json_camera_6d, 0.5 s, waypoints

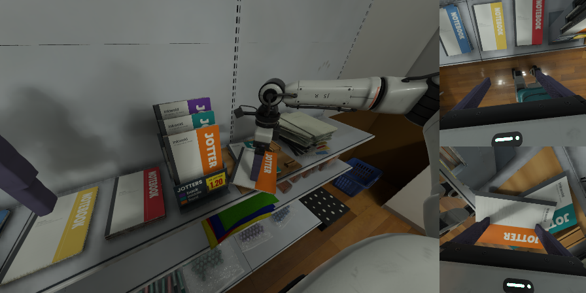R 138 65 541, -1 81 59, 33 -56 76, 128. L -270 84 146, 0 81 59, 88 -28 38, 128. Base. Head -28 36. Camera 417, 0 -81 -59
{"right": {"position": [0.138, 0.065, 0.541], "rotation": [-0.944, -0.200, 0.263, 0.330, -0.557, 0.762], "gripper": 0.128}, "left": {"position": [-0.270, 0.084, 0.146], "rotation": [-0.467, -0.523, 0.713, 0.884, -0.277, 0.377], "gripper": 0.128}, "base": [0.000, 0.000, 0.000], "head": [-0.486, 0.633]}

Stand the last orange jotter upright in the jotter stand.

{"right": {"position": [0.133, 0.066, 0.546], "rotation": [-0.606, -0.473, 0.640, 0.796, -0.359, 0.488], "gripper": 0.128}, "left": {"position": [-0.270, 0.083, 0.147], "rotation": [-0.467, -0.522, 0.714, 0.884, -0.276, 0.377], "gripper": 0.128}, "base": [0.000, 0.000, 0.000], "head": [-0.485, 0.633]}
